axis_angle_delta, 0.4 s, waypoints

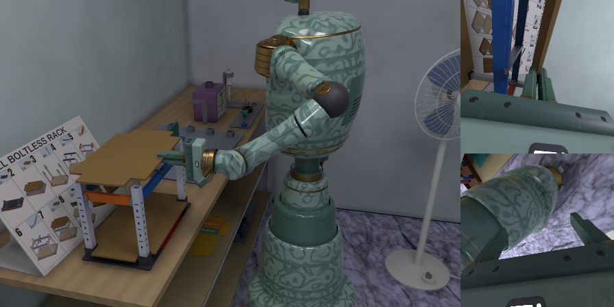R 77 -342 599, 0 49 -87, 1 -87 -49, 110. L 201 615 1065, 96 29 0, 0 0 100, 5. Base. Camera -495 1437 1566, 46 -78 -42, -87 -50 -2

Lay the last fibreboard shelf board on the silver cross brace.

right position: 0.0 0.0 0.0; rotation: -0.62 -0.76 0.20 0.4
left position: 0.0 -1.1 -0.5; rotation: 0.19 -0.89 -0.40 1.1; gripper: 0.0
base: 0.0 0.0 0.0
